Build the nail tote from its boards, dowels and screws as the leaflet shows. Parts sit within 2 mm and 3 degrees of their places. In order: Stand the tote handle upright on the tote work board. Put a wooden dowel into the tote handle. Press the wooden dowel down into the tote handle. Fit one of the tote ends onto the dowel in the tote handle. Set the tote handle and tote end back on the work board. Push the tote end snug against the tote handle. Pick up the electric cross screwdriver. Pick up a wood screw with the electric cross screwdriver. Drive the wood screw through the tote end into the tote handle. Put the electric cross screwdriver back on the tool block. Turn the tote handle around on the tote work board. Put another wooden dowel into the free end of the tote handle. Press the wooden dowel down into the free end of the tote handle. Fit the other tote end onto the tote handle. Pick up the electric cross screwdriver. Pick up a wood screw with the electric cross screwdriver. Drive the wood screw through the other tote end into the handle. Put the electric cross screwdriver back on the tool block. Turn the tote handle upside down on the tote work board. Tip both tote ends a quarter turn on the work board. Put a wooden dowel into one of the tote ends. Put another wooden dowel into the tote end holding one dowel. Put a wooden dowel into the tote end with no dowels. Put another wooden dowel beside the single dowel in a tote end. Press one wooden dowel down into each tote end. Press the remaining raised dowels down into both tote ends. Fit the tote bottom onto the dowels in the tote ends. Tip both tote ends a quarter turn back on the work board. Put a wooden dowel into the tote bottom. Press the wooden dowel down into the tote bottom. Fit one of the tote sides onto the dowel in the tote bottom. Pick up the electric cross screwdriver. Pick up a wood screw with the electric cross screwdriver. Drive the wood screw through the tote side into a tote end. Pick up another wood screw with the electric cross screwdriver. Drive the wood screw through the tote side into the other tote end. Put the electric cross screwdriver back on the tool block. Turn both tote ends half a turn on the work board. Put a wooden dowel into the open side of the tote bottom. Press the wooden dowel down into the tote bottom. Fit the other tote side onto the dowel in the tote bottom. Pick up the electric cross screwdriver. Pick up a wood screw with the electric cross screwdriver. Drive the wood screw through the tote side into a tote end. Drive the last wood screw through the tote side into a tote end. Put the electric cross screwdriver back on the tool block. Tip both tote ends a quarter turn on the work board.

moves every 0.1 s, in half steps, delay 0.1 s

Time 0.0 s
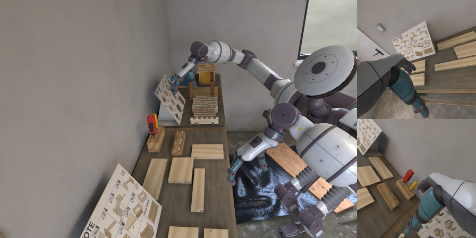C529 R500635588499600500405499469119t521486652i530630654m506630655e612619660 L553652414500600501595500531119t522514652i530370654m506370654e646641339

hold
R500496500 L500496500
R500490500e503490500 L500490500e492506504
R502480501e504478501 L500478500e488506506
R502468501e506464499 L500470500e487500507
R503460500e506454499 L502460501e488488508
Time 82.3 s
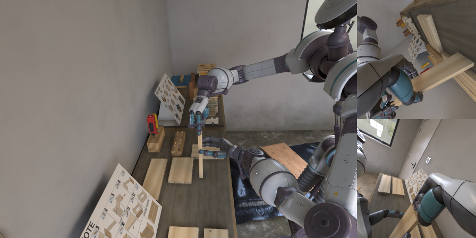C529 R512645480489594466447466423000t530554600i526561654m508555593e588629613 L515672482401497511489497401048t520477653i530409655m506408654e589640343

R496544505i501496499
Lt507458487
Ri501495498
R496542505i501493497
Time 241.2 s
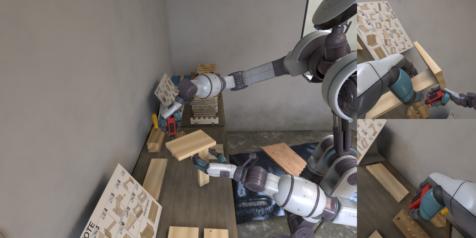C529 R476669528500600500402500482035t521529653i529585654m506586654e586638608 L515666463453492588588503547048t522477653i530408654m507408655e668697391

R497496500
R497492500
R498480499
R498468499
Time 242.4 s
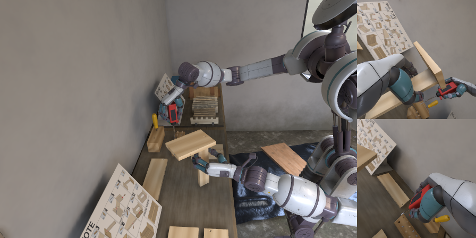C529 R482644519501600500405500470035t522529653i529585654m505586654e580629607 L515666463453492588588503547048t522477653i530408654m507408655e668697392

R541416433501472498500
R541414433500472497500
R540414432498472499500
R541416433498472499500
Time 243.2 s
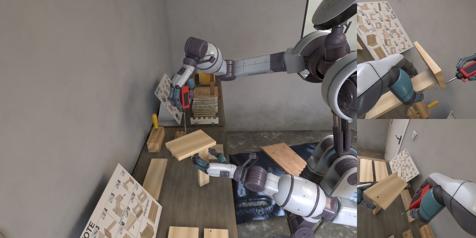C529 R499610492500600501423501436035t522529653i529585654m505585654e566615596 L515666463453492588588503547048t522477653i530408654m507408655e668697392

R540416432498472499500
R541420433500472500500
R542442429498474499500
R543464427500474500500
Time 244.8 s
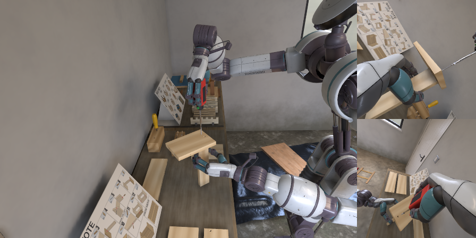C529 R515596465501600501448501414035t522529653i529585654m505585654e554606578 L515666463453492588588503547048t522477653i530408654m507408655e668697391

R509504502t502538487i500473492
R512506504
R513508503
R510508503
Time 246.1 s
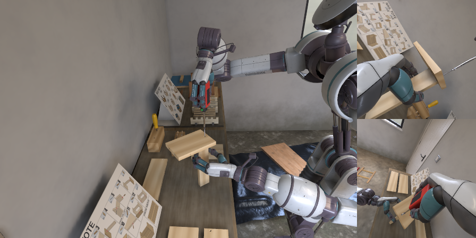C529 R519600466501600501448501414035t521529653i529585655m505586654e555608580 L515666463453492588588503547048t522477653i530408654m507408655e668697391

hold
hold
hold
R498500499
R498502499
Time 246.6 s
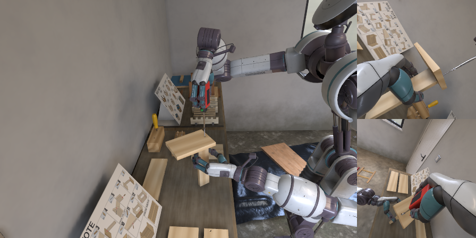C529 R519600466501600501448501414035t521529653i529585655m505586654e555609580 L515667463453492588588503547048t522476653i530408654m507408655e668697391

R497504497
R498506499
R498510499
R498498499 L500500500500500500500
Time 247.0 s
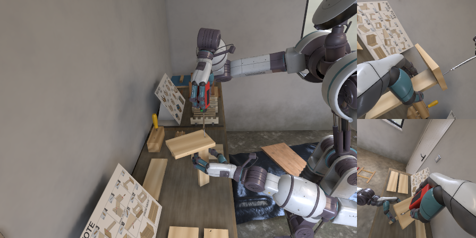C529 R519600466501600501448501414035t521529653i529585655m505586654e555609580 L515667463453492588588503547048t522476653i530408654m507408655e668697391

R497498500
L497500500
hold
hold
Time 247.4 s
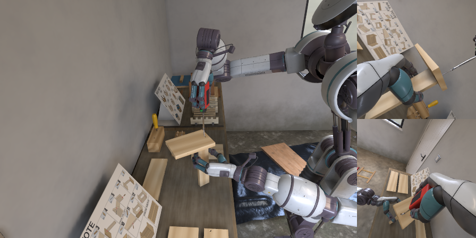C529 R518600466501600501448501414035t521529653i529585655m505586654e555609580 L515666463453493588588502547048t521477653i530408654m506408655e668697392

Rt504538487m501484494
hold
R500498500
R500496500
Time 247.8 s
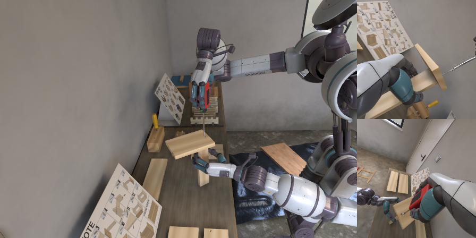C529 R519600466501600501448501414035t521529653i529585655m506586654e555609580 L515666463453493588588502547048t520477653i530408654m506408655e668697392

R501494498
R503494497
R504496495
R502498494
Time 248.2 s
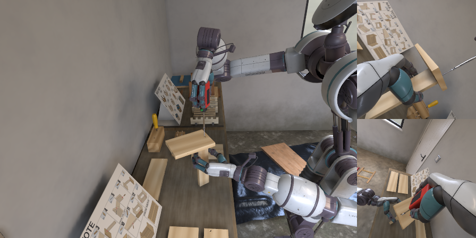C529 R519599466501600501448501414035t521529653i529585655m506586654e555608579 L515666463453493588588502547048t520476653i530408654m506408655e668697392

R501498496 Lt501460488m500515496
hold
hold
hold
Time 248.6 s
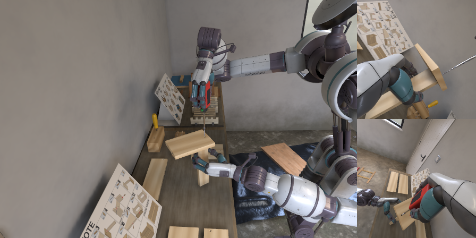C529 R519599465501600501448501414035t521529653i529585655m506586654e555608579 L515666463453493588588502547048t520476653i530408654m506408655e668697392

hold
hold
hold
hold
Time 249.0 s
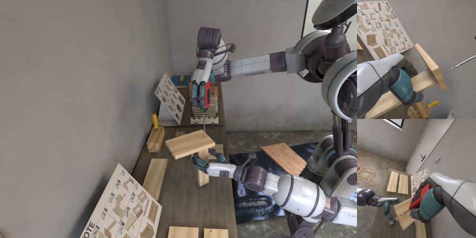C529 R519599465501600501448501414035t521529653i529585655m506586654e555608579 L515666463453493588588502547048t520476653i530408654m506408655e668697392

hold
hold
hold
hold
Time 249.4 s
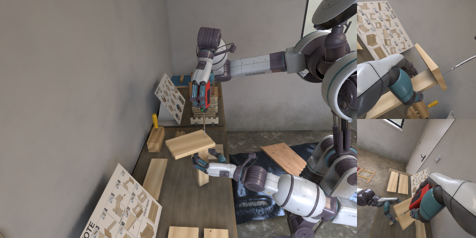C529 R519599465501600501448501414035t521529653i529585655m506586654e555608579 L515666463453493588588502547048t520476653i530408654m506408655e668697392

Rt505538487i500473491 Lt502460488
hold
hold
hold
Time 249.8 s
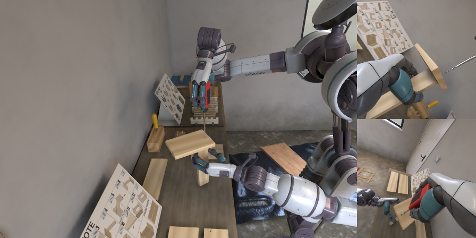C529 R519599465501600501448501414035t522529653i530585655m506585654e555608579 L515666463453492588588502547048t521476653i530408654m506408655e668697392

hold
hold
hold
hold
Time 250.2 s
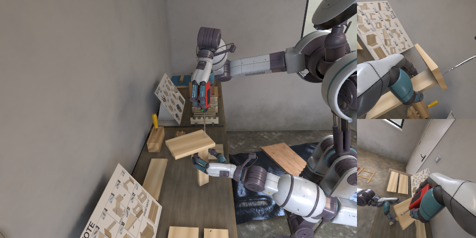C529 R519599465501600501448501414035t522529653i530585655m506585654e555608579 L515666463453492588588502547048t521476653i530408654m506408655e668697392

hold
hold
hold
hold
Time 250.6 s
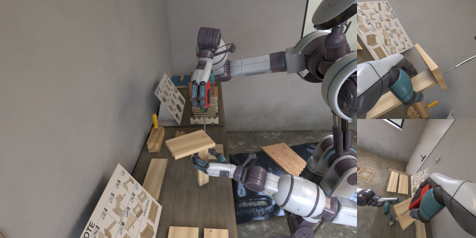C529 R519599465501600501448501414035t522529653i530585655m506585654e555608579 L515666463453492588588502547048t521476653i530408654m506408655e668697392

hold
hold
hold
hold
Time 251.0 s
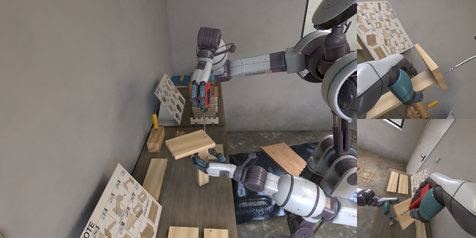C529 R519599465501600501448501414035t522529653i530585655m506585654e555608579 L515666463453492588588502547048t521476653i530408654m506408655e668697392

hold
Lt503460488
hold
hold
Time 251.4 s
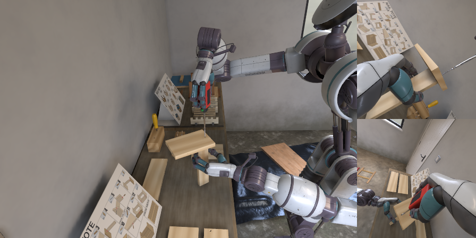C529 R519599465501600501448501414035t522529653i530585655m506585654e555608579 L515666463453493588588503547048t521477653i530408654m506408655e668697392

hold
hold
R502500501
hold
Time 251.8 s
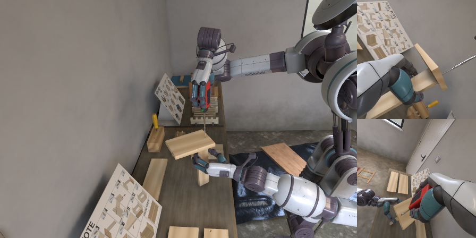C529 R519599465501600501448501414035t522529653i530585655m506585654e555608579 L515666463453493588588503547048t521477653i530408654m506408655e668697391

R502502501
hold
R500502500
R500502500
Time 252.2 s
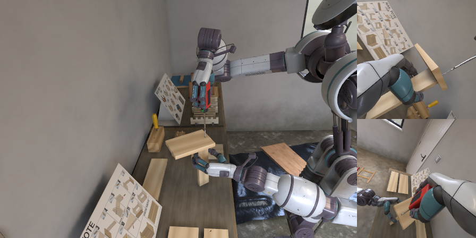C529 R519600465501600501448501414035t522529653i530585655m506585654e555609579 L515666463453493588588503547048t521477653i530408654m506408655e668697391

hold
R501502498
hold
hold
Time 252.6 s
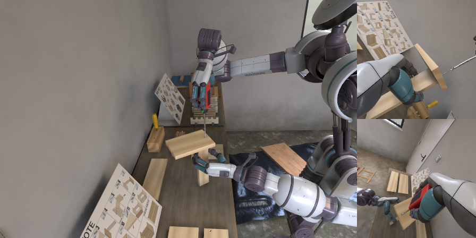C529 R519601465501600501448501414035t522529653i530585655m506585654e555609579 L515666463453493588588503547048t521477653i530408654m506408655e668697391

hold
hold
hold
hold
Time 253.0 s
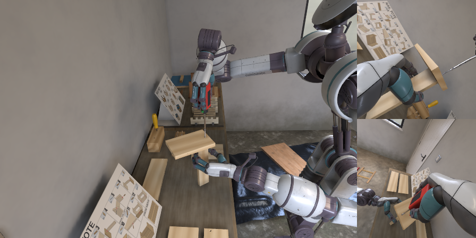C529 R519601465501600501448501414035t522529653i530585655m506585654e555609579 L515666463453493588588503547048t521477653i530408654m506408655e668697391

hold
hold
hold
hold
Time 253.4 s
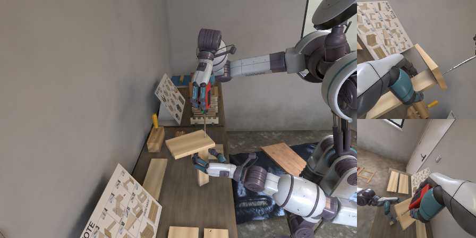C529 R519601465501600501448501414035t522529653i530585655m506585654e555609579 L515666463453493588588503547048t521477653i530408654m506408655e668697391

hold
R500500503
R500502503
R499502502
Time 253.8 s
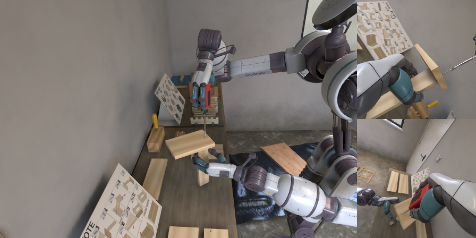C529 R519601465501600501448501414035t522529653i530585655m506585654e555609579 L515666463453493588588503547048t521477653i530408654m506408655e668697391

R499502502
R499502502
R500502503
R500502503
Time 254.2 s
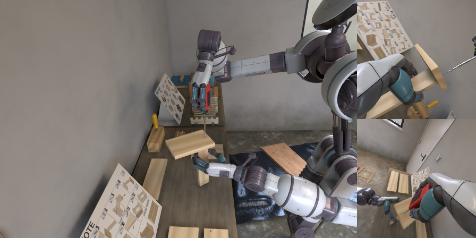C529 R519602465501600501448501414035t522529653i530585655m506585654e556610580 L515666463453493588588503547048t521477653i530408654m506408655e668697391

R499502502
R499502502
R500502500
hold
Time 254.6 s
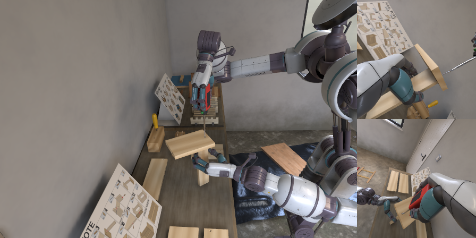C529 R519603466501600501448501414035t522529653i530585655m506585654e556610580 L515666463453493588588503547048t521477653i530408654m506408655e668697391

R500500500
hold
hold
hold
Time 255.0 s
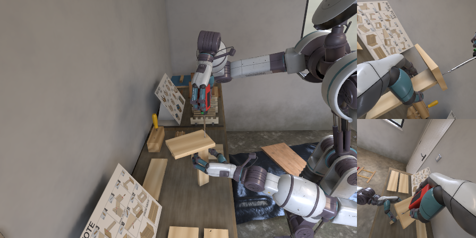C529 R519603466501600501448501414035t522529653i530585655m506585654e556611580 L515666463453493588588503547048t521477653i530408654m506408655e668697391

hold
hold
hold
hold
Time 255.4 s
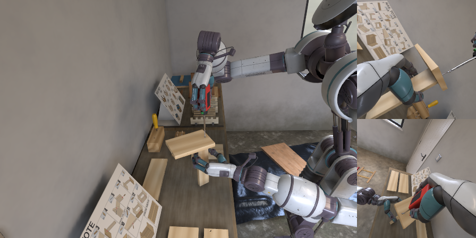C529 R519603466501600501448501414035t522529653i530585655m506585654e556611580 L515666463453493588588503547048t521477653i530408654m506408655e668697391

hold
hold
hold
hold
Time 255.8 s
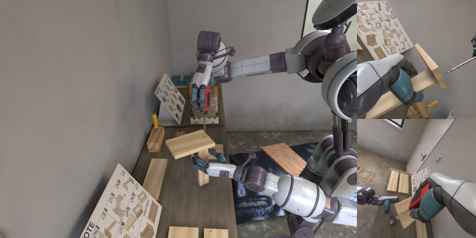C529 R519603466501600501448501414035t522529653i530585655m506585654e556611580 L515666463453492588588503547048t521477653i530408654m506408655e668697391

hold
hold
hold
R499498502
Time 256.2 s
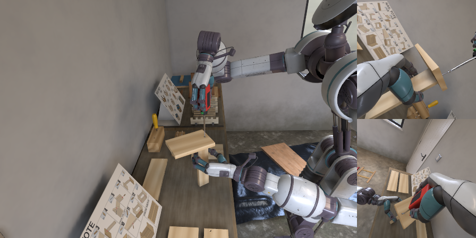C529 R519603466501600501448501414035t522529653i530585655m506585654e556611580 L515666463453493588588503547048t521477653i530408654m506408655e668697391

hold
R497500503
hold
hold
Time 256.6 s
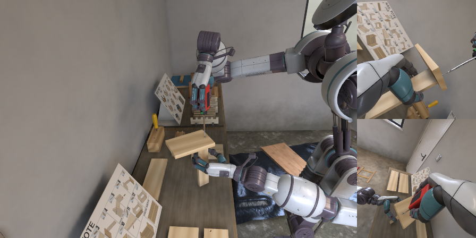C529 R519603466501600501448501414035t522529653i530585655m506585654e556611580 L515666463453493588588503547048t521477653i530408654m506408655e668697391

R499500502 Lt504460488m500515495
hold
hold
hold
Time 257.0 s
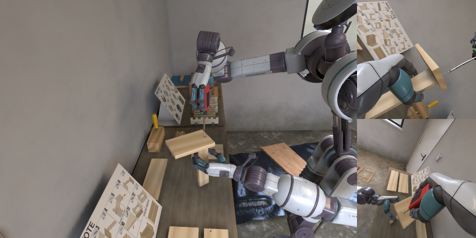C529 R518603466501600501448501414035t522529653i530585655m506585654e556611580 L515666463453493588588503547048t522477653i530408654m506408655e668697391

hold
hold
hold
hold
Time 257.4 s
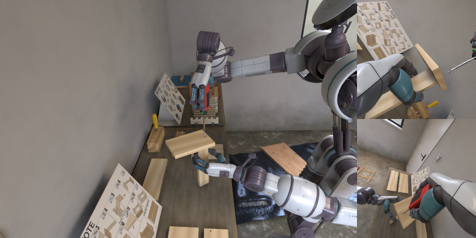C529 R518603466501600501448501414035t522529653i530585655m506585654e556611581 L515666463453493588588503547048t522477653i530408654m506408655e668697391

hold
R500500500
hold
R500502500
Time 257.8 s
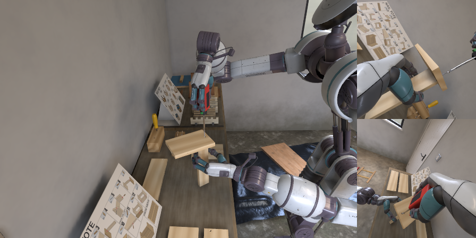C529 R518603466501600501448501414035t522529653i530585655m506585654e556611581 L515666463453493588588503547048t522477653i530408654m506408655e668697391

hold
hold
hold
R500502503
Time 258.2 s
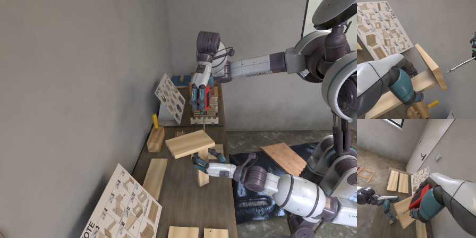C529 R518603466501600501448501414035t522529653i530585655m506585654e556611581 L515666463453493588588503547048t522477653i530408654m506408655e668697391

hold
hold
R499502502
R497500503
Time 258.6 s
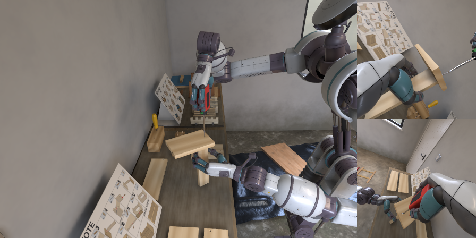C529 R518604467501600501448501414035t522529653i530585655m506585654e556611581 L515666463453493588588503547048t522477653i530408654m506408655e668697391

hold
R500502503
hold
R500500500502500501500
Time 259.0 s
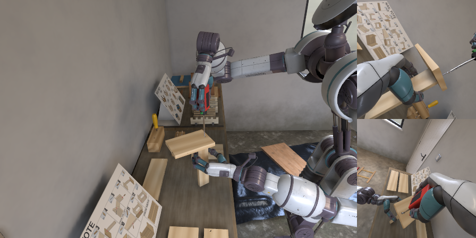C529 R518604467501600500448501414035t522529653i530585655m506585654e557611581 L515666463453493588588503547048t522477653i530408654m506408655e668697391

hold
hold
hold
R500500503
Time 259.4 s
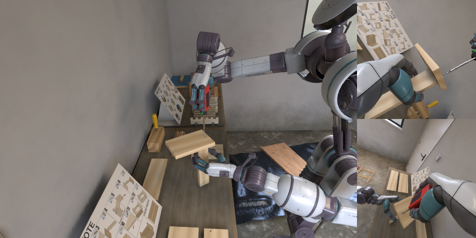C529 R518604467501600501449501414035t522529653i530585655m506585654e557611581 L515666463453493588588503547048t522477653i530408654m506408654e668697392

hold
Rt502538487i499473490m500485494
hold
hold
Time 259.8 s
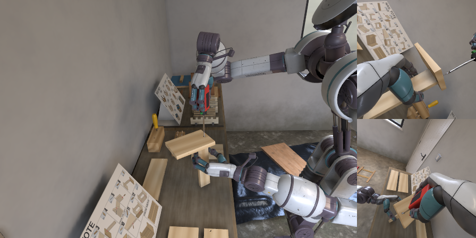C529 R518604467501600501449501414035t522529653i529585655m505585654e557611581 L515666463453493588588503547048t522477653i530408654m506408654e668697391

hold
hold
hold
hold
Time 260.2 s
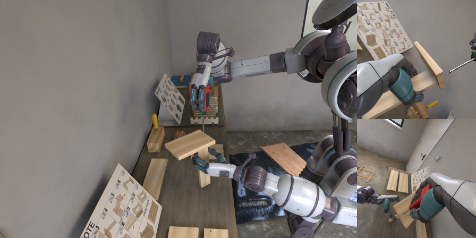C529 R518604467501600501448501414035t522529653i529585654m505585654e557611581 L515666463453493588588503547048t522477653i530408654m506408654e668697392

hold
hold
Lt502459488i499528492
L500502500
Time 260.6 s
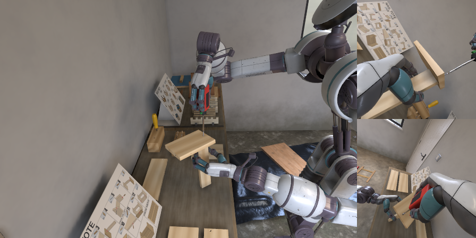C529 R518604467501600501448501414035t521529653i529585654m505585654e557611581 L515666462453493588588503547048t522477653i530408654m505409654e668697391

R501494498 L500504500
R501490498 L502506501
R500482500 L500508500
R498480499 L500510500
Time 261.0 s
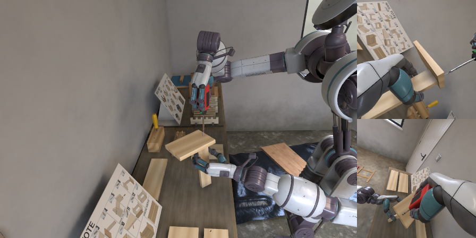C529 R518603467500600501448501414035t521529653i529585654m505585654e556611581 L515666463453492588588503547048t522477653i529408654m505409654e668697391

R498476499
R498476499
R497476500
R497482500
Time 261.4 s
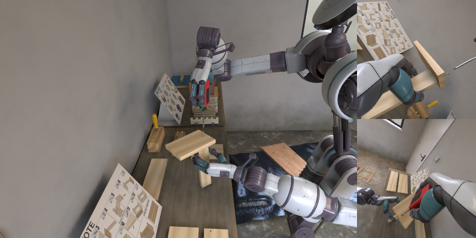C529 R518599467501600501448501414035t521529653i529585654m505585654e555608580 L515666463453492588588504547048t523477653i529408654m506409654e668697391

Lt500459488m501513497
R500496500
hold
hold
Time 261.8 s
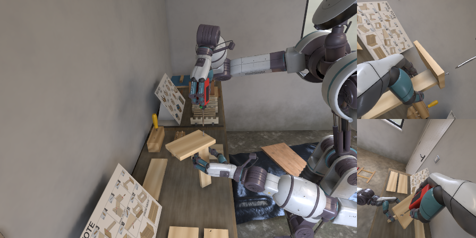C529 R518597467501600501448501414035t521529653i529585654m505585654e555607580 L515667463453492588588504547048t523477653i529408654m506409654e668697391

hold
hold
hold
hold
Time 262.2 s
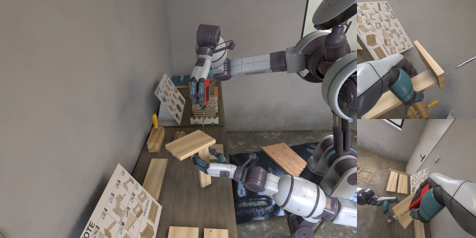C529 R518597467501600501448501414035t521529653i529585654m505585654e555607580 L515667463453492588588503547048t523477653i529408654m506409654e668697391

hold
hold
hold
Rt502538487
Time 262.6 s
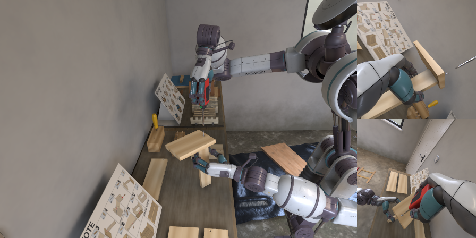C529 R518597467501600501448501414035t521529653i529585654m505585654e555607580 L515667463453492588588503547048t523477653i529408654m506409654e668697391

hold
hold
Lt499459488
hold
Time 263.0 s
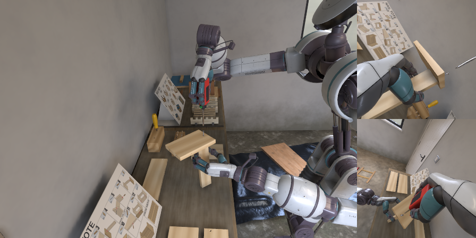C529 R518597467501600501448501414035t521529653i529584654m505585654e555607580 L515667463453492588588503547048t523477653i529408654m506409654e668697391

hold
hold
hold
hold
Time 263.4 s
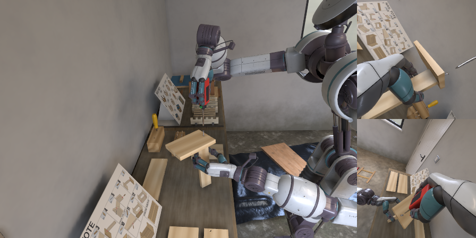C529 R518597467501600501448501414035t521529653i529584654m505585654e555607580 L515666463453492588588503547048t522477653i529408654m506409654e668697391

hold
hold
hold
hold
